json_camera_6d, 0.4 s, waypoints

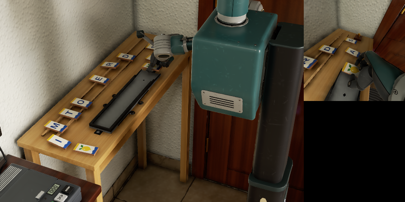R 0 -134 2024, -38 64 67, 43 -52 74, 19, tips 17 23 107, 17 69 109, 6 44 66, -10 41 59, -21 40 54. Base. Camera 1082, -2 -82 -58
{"arm": {"position": [0.000, -0.134, 2.024], "rotation": [-0.819, -0.569, 0.076, 0.429, -0.518, 0.740], "gripper": 0.019, "thumb": [0.017, 0.023, 0.107], "index": [0.017, 0.069, 0.109], "middle": [0.006, 0.044, 0.066], "ring": [-0.010, 0.041, 0.059], "little": [-0.021, 0.040, 0.054]}, "base": [0.000, 0.000, 0.000]}

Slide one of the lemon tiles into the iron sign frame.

{"arm": {"position": [-0.006, -0.121, 2.029], "rotation": [-0.819, -0.569, 0.077, 0.429, -0.518, 0.740], "gripper": 0.004, "thumb": [0.017, 0.026, 0.106], "index": [0.018, 0.063, 0.106], "middle": [0.006, 0.044, 0.066], "ring": [-0.011, 0.041, 0.059], "little": [-0.021, 0.040, 0.054]}, "base": [0.000, 0.000, 0.000]}
